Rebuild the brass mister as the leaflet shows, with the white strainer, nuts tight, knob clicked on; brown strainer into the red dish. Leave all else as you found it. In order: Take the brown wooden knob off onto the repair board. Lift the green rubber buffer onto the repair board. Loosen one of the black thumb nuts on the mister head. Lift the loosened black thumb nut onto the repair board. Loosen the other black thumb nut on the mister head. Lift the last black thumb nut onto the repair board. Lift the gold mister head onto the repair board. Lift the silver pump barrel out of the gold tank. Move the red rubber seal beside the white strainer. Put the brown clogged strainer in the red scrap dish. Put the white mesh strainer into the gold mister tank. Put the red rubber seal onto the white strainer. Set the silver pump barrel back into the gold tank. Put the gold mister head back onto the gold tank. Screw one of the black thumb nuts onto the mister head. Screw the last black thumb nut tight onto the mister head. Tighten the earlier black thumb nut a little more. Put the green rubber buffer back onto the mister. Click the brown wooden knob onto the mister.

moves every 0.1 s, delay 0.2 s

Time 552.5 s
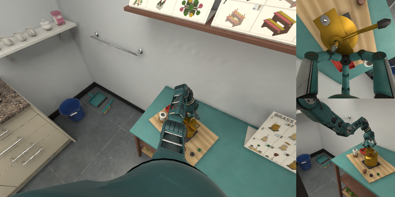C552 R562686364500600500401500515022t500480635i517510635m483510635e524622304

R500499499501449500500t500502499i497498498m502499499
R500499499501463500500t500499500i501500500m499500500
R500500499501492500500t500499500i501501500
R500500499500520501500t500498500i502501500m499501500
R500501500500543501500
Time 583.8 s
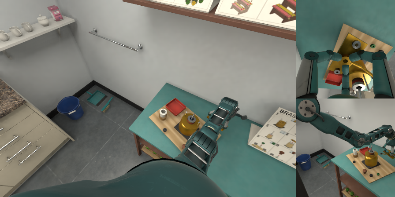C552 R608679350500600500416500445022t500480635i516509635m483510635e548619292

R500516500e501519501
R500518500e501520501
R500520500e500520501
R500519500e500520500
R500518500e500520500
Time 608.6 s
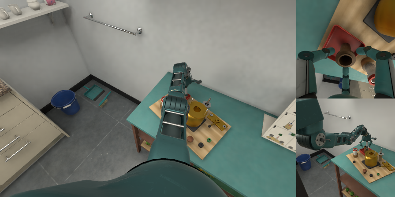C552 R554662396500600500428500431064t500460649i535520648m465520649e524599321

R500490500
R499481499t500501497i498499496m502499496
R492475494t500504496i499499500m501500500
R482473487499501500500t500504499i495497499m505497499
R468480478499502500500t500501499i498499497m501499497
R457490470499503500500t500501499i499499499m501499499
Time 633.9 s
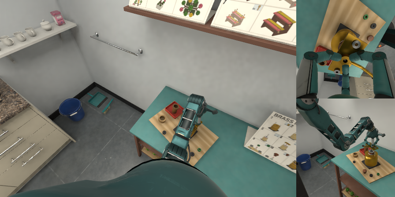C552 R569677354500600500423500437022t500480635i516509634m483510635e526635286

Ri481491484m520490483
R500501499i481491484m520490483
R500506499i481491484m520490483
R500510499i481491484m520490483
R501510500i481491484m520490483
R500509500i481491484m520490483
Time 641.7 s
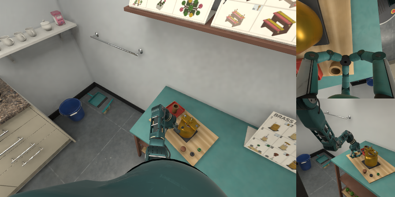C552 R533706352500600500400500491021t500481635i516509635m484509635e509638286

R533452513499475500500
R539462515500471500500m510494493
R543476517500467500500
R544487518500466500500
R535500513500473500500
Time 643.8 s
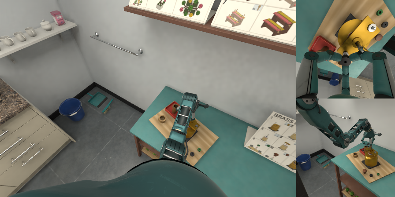C552 R562683364500600500436500423022t500480635i516509635m484509635e524633291

R499507499t500508495i490492493m510492493
R499507499499500500500t500509495i489491493m511492493
Ri488491493m512492493
Rt500509495i488491492m512491493
R499506499i488491492m511491493
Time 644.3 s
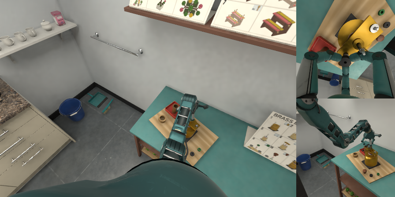C552 R563684365500600501436501423021t500481634i516509634m484509633e525633291

R499503499i488491492m511491493
R499500499i488491492m511491493
R500500500i488491492m511491493
R501500501i488491492m512491492
Ri488491492m512491492
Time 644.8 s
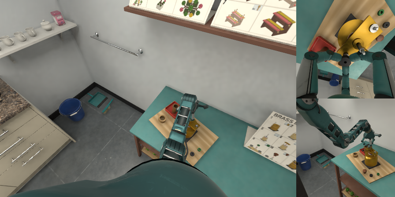C552 R562684364500600500436500423021t500481634i516509634m484509634e524633291

R500500501i489491493m511491493
R499500501i489491493m511491493
Rt500508495i489491493m510492493
R499500500i490491493m510492493
R499500499i490491493m510492493
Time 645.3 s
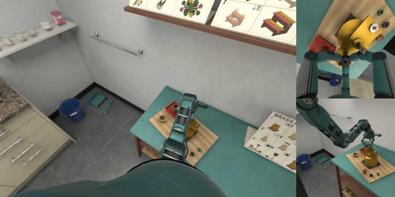C552 R562684364500600500436500423021t500481635i516510635m484509634e524633291

R499501499i490491493m509492493
R500501498i490491493m509492493
Rt500507495i491491493m509492493
R501500499t500507496i491491493m509492494
R502500499i491491493m509492494
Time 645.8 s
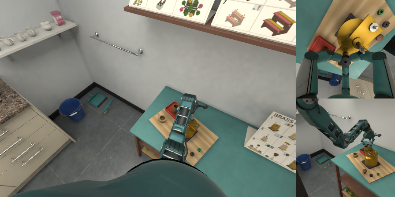C552 R562684364500600500436500423021t500481635i516510635m484509634e524633290

Ri490491493m509492493
R502500500i490491493m510492493
R502500501i491491493m509492493
Ri491491493m509492493
R501499501i491491494m509492494
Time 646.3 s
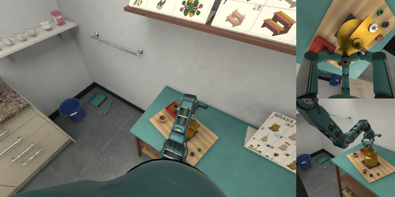C552 R562684363500600500436500423022t500481635i516509635m484509635e524633290

R500499501i491491493m509492494
Ri491491493m509492494
R500502500i491491493m509492494
R500503500i491491493m508492494
R500504500i491491493m508492494
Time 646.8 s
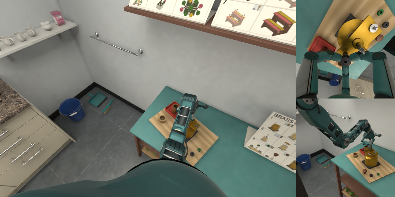C552 R562684364500600500436500423022t500481635i516510635m484509635e524633290

R500504500i492491493m508492494
R500503500i492491493m508492494
Ri492491493m508492494
Ri492491493m508492494
Ri492491494m509492494
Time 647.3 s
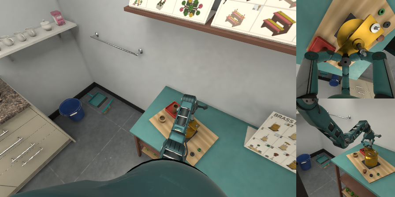C552 R562686364500600500436500423022t500481635i516509635m484510635e524633290

R501500500500501500500t500505497i493492495m507493495
R501500500500513500500t500504498i495494496m505494496
R500499500500527500500t500502498i497495497m503495497
R500500500500543500500t500502499i498496498m502496498
R500500500499554500500t500502499i498496498m502496498
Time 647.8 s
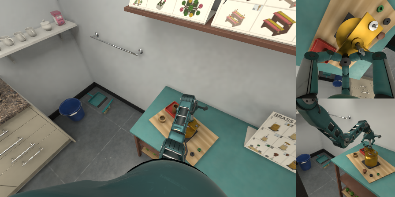C552 R562686364500600500427500432022t500480635i516510635m483510635e524633291

R500500501499560500500t500503498i498495498m503495498
R500500501500560499500i498496498m503496498
R501499500500552499500t500501499i499498499m501498499
R501499500500539499500t500499500i500500499m499500500
R501499500500511500500t500498500i501500500m499501500
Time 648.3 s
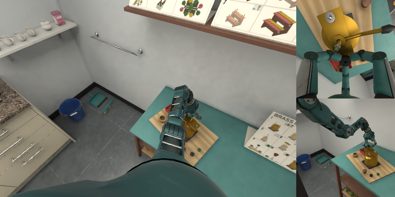C552 R562686364500600500403500523023t500480635i517510635m483510635e524623304

R500500500500482500500t500498500i501501500m498501500
R500500500500458501500t500498500
R500500500500445501500
R500500499500440500500
R500500499501440500500t500502502i499500501m501500501
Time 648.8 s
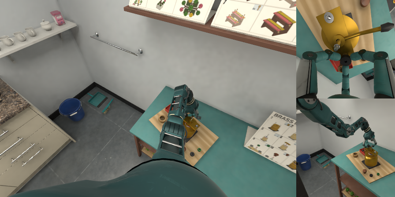C552 R562686364499600500400499506028t500477635i519511636m481511635e524622305

R501500500501448500500t500502501i499499500m501499500
R501500500501461500500t500507497i491495495m509495495
R500500500501489500500t500501500i499500500m501500500
R500500500501518500500t500504498i494497497m506497497
R500500500500541500500t500508496i489494493m512493493
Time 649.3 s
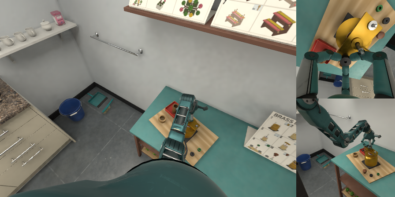C552 R562686364500600500431500427023t500480635i517510635m482510635e524633291

R500501500499555500500t500509494i487493491m513492491
R500500501499560500500t500507496i490494494m510494493
R500500501500560499500t500505498i493496496m507496496
R500499501500552499500t500502500i497498499m503498499
R501499500500539499500t500499500i499500500m500500501
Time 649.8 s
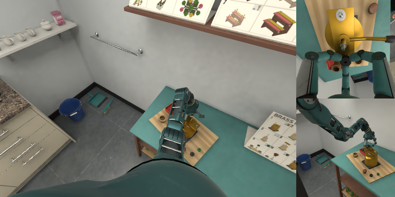C552 R562686364499600500400499502022t500481635i516509635m483510635e523626300

R501500500500511500500t500499500i501500500m499500500
R500500501499482501500t500498499i501501499m499501499
R500501500500459501500t500498499i501501499m498501499
R500500500500446501500
R500500499500440500500t500499500
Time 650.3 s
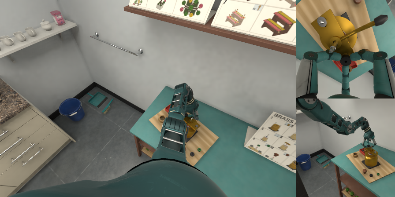C552 R562685364500600500403500525026t500478635i519511635m482511635e525618307

R500500500501440500500t500502501i500500501m500500501
R501501499501448500500t500501501i499499500m501499500
R501500500501461500500t500507497i491495495m509495495
R500500500501489500500t500514492i482490488m518490488
R500500500501518500500t500515490i481489485m520489485
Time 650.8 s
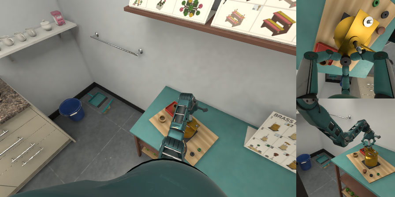C552 R562686364500600499425500433026t500479636i518511635m481511635e523632293

R500500500500541500500t500512492i484491488m516491488
R499499500499554500500t500509494i487493491m513492491
R500499501500560500500t500507496i490494494m511494494
R500500501500560500500t500505497i492496495m508495495
R500499501499552499500t500502499i496498498m503498498
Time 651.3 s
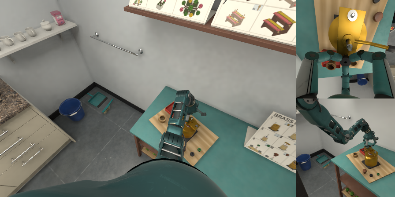C552 R562686364499600500402499480021t500481635i516509634m483510634e523629296

R500499500499539499500t500500499i499500500m500500499
R501499500499511500500t500499500i500500499m499500500
R500500500499483501500t500499499i501500499
R500500500500459501500t500499499m499501499
R500500500500446500500
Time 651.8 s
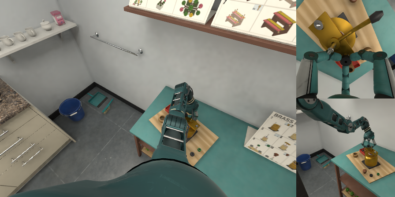C552 R562686364500600500408500538025t500480635i518511635m482511635e525616309

R500500499500440500500t500499500
R500500499500440500500t500501502i502501502m500500502
R501501500501448500500t500502501i499499500m501499501
R501501500501460500500t500510496i489493494m511494494
R501500499501477500500t500516490i479488485m520489485
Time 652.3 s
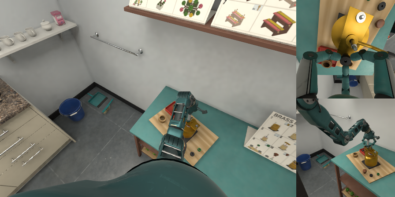C552 R562685364500600499417499445027t500479636i519511635m481511635e523631295

R500500500500491500500i481489485
R500499500t500511492i485491489m515491489
R500499500500500500500t500508495i488493493m512493493
R500499500500502500500t500506497i491495495m508495495
R500499499500513500500t500504497i493496496m506496496
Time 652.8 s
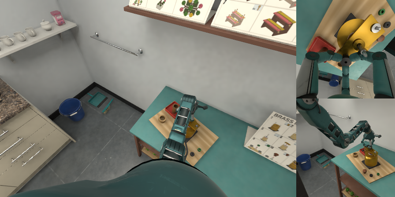C552 R562686364500600500436500423021t500482635i517510634m483510634e524633290

R500500499500527500500t500503498i495497497m505497497
R500500500500543500500t500502498i496498498m504498498
R499500500499554500500i497498498m503498498
R500500500499560500500
R500500500500560500500t500502499i497498498m503498498
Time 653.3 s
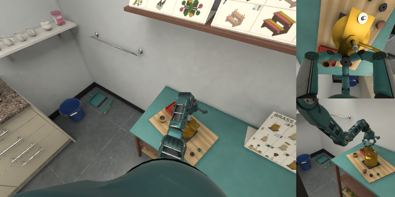C552 R562686364500600500408500460023t500481635i517510635m483510635e523631294

R500500500500552499500t500501500i499499500m501499500
R500500500499539499500t500499500i500500501m500500501
R500499500499511500500t500499500i501500500m499501500
R500500500500482500500t500498500i501501500m498501500
R500501500500458500500i501501499
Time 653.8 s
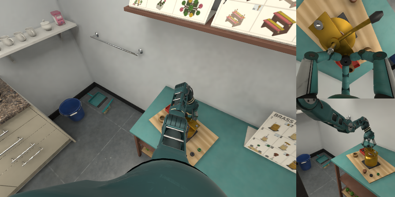C552 R562686364500600500410500544025t500479635i518510636m482510635e526616310

R500500500500446500500t500498500
R500500499500440500500t500499500
R500500499501440500500t500502501i499500501m501500501
R501500500501448500500t500502500i499499500m501499500
R501500501501461500500t500507496i491495495m509495495
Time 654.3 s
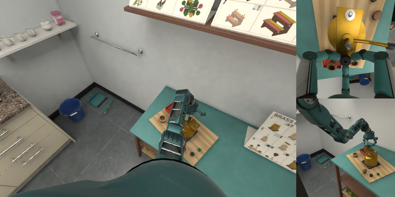C552 R562686364500600499407500463029t500477635i519511635m480511635e523628298

R501500500501489500500t500513492i484491488m516491488
R500500500501518500500i485491489
R499499500500541500500t500509495i487493492m514492491
R499499500500554500500t500508496i489494494m512493493
R500499500500561500500t500507496i490494494m510494494
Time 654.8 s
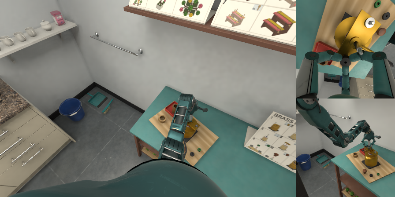C552 R562686364500600500418500442021t500481634i516509634m483510634e523632291

R500499501499561500500t500505497i493496496m508495496
R500499501499552500500t500502499i497498498m503498498
R500499500499539499500t500499500i499500500m500500499
R500499500499512499500i500500499m499500500
R500500500500483500500t500498499i501500499m499501499
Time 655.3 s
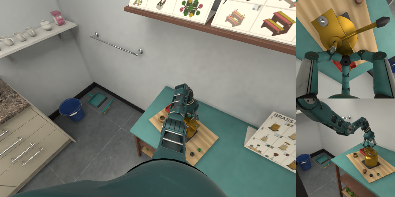C552 R562686364500600500407500536023t500480635i517510635m483510635e525619307

R500500500500459501500
R500500499500446501500
R500500499500440500500
R500500499500440500500t500501502i502501502m500500502
R501500500500449499500t500502501i499499501m501499501
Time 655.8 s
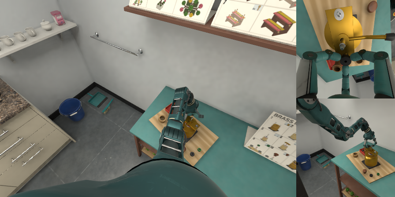C552 R562686364499600500401499484027t500478634i519511634m481511634e523625301

R501500500501462499500t500509496i489494494m511494494
R501501500501489500500t500516490i480488485m520489485
R500500500500517500500
R500500499499541501500t500511493i485491489m515491489
R499500499500554500500t500508495i488493492m512493492
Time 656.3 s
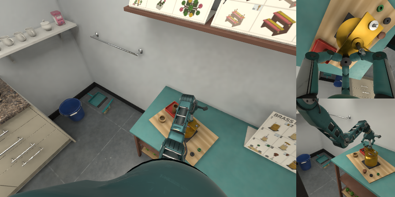C552 R562686364500600500427500432022t500482634i517510634m483510634e523633291

R499500500500561500500t500506497i490494494m510494494
R499500500500561499500t500504498i492496496m507496496
R500500500499552499500t500502499i497498499m503498499
R500500500499539500500t500501500i499500500m500500499
R500500500499511500500t500500499i500500499m499500500
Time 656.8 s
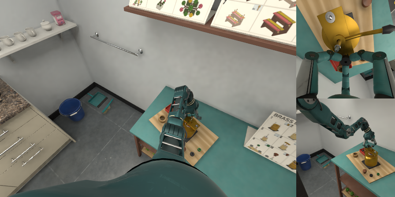C552 R562686364500600501403500522022t500481635i517510635m483510635e524623304

R500500500499483500500t500499499i501500499m499501499
R499500500499459501500t500498499i501500499
R499500500500446501500m499501500
R500500499500440500500
R501500499501440499500t500499502i500500502m500500502
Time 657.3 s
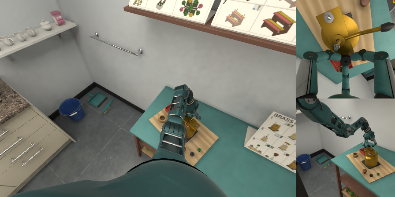C552 R562686364499600499400499506027t500478635i519511635m481511634e524622305

R501500499501448499500t500502500i498499500m502499500
R501501499501460500500t500510496i488493493m512493493
R501500500500476500500t500501501i500500501m500500501
Rt500503499i496498498m504498498
Rt500509495i488493492m512493492
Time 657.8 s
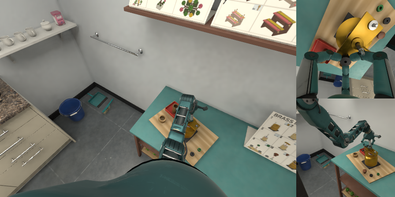C552 R562686364500600500433500426023t500481635i517510634m483510634e524633291

Rt500512492i483490488m517490488
R500500500500502500500t500509494i487493491m513493491
R500500500500513500500t500506496i491495494m509495494
R500500500500527500500t500504498i493496496m507496496
R500500500500543501500t500503498i494497497m506497497
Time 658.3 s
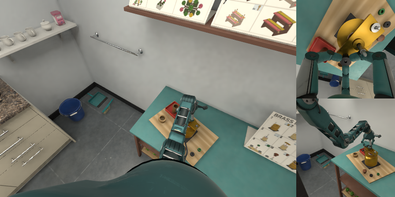C552 R562686364500600500434500425021t500481635i517510635m483510635e524633290

R500500500500554500500i495498497m505497497
R500501500499560500500t500503499i496498498
R500501500499560500500t500502499i497498498m504498498
R500500500500552499500t500501499i498499499m502499499
R501500500500539499500t500499500i499500500m500500501
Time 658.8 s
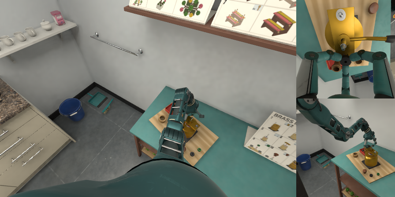C552 R562686364499600500400499502023t500480635i517510635m483510635e523626300

R500500500500511500500t500499500i501500500m499500500
R500500500500482500500t500498500i501501500m498501500
R500501500500458500500t500498500i501501500
R500500500500445501500
R500500499500440500500
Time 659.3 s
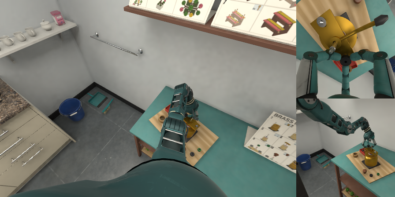C552 R562686364500600500403500525027t500478635i519511635m481511635e525618307

R501500500501440500500t500502501i499500501m501500501
R501500500501449500500t500503500i498499499m502499499
R501499501501462500500t500509495i489494493m511494493
R500500500501489500500t500514491i482489486m518489486
R500500500501517500500i484491488m517490488
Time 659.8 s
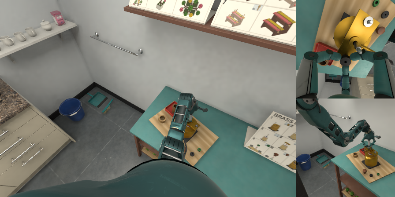C552 R562686364500600499425499434025t500479636i518510635m482511635e523632293

R500499500500541500500t500508496i489494494m512493493
R500499500500554500500t500507497i491495495m510494495
R500499501500560500500
R500500501499560499500t500505497i493496496m508495495
R500499501499552499500t500502498i497498498m503498498
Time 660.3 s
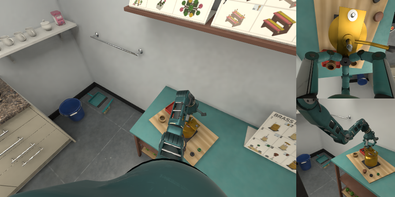C552 R562686364499600500402499480021t500481635i516509634m483510635e523629296

R500499500499539499500t500499500i499500500m500500499
R501500500499511500500t500499500i501500500m499501500
R500500500500483501500t500498500m499501500
R500500500500459501500i501501500m498501500
R500500499500446500500t500498499i500500499
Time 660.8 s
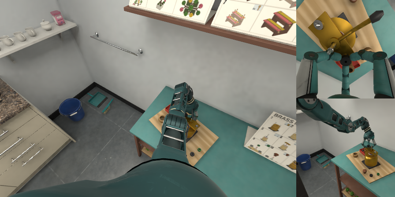C552 R562686364500600500408500538025t500479635i518511635m482510635e526616309

R500500499500440500500i500500499m499500500
R500501499500440500500t500502501i499500501m501500501
R501500500501448500500t500502501i499500500m501499500
R501500500501461500500t500507497i491495495m509495495
R500500500501489500500t500514491i483490487m517490487
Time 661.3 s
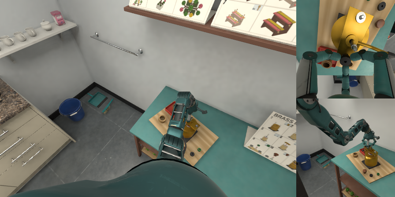C552 R562686364500600499416499445027t500478635i519511635m481511636e523631295

R500500500500518500500t500515490i481489485m519489485
R499500500500541500500t500511493i484491488m516491488
R499500500500554500500t500509495i487493491m513492491
R500499500500560500500t500507496i489494493m511494493
R500499501499561500500t500505497i492495495m508495495
